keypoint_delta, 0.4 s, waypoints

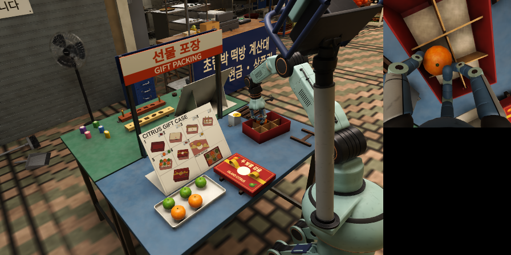R 322 806 1345, 16 98 -9, -38 -2 -93, 39, tips 0 -57 150, 10 9 147, 11 -5 126. Base. Camera 877, -5 52 85, 100 9 0

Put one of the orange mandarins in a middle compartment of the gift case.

R500509500494499487505500514t500512500i497493497m496498503 B500500500
